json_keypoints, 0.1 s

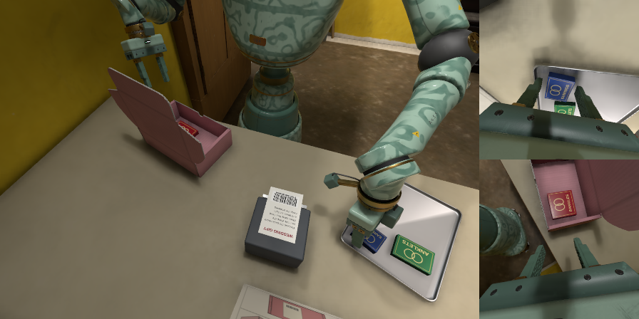R 410 -206 129, 24 36 -90, 97 -9 23, 56. L 483 487 26, 6 25 -97, -97 24 0, 64. Base. Camera 775 358 546, -48 -35 -81, -55 84 -3
{"right": {"points": [380.2, -249.8, 237.4, 372.6, -203.2, 120.7, 446.5, -209.7, 138.2]}, "left": {"points": [475.9, 456.6, 142.3, 442.5, 497.4, 26.6, 523.8, 477.0, 26.3]}, "base": [0.0, 0.0, 0.000]}

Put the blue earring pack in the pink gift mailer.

{"right": {"points": [380.0, -249.9, 237.4, 372.3, -203.2, 120.7, 446.2, -209.7, 138.1]}, "left": {"points": [475.2, 456.4, 142.8, 443.3, 496.9, 27.1, 521.7, 477.1, 26.9]}, "base": [0.1, 0.0, 0.000]}
